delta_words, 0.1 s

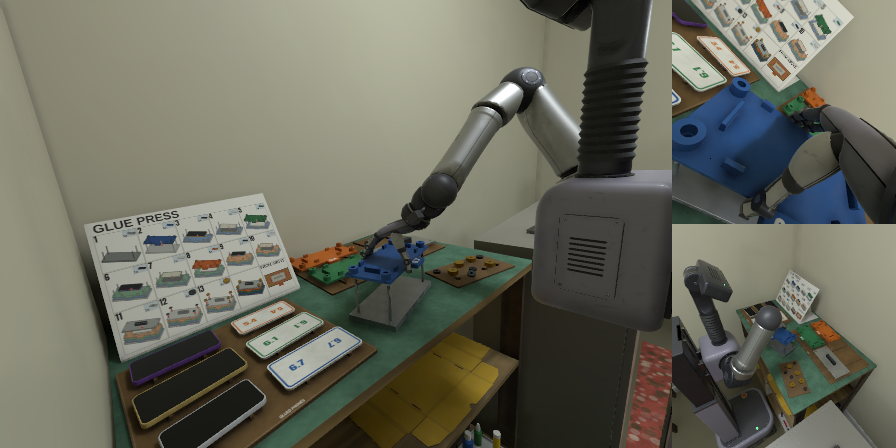R 86 261 643, -19 98 -11, -74 -7 66, 81, tips 13 -20 98, 18 95 101, 3 96 101, -10 99 97. Base. Camera 366, -2 24 97, 100 10 0

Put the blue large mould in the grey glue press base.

R right 3 down 4 near 3 tipaway 0t498528507i499480505m501490501r501494502 B500500500
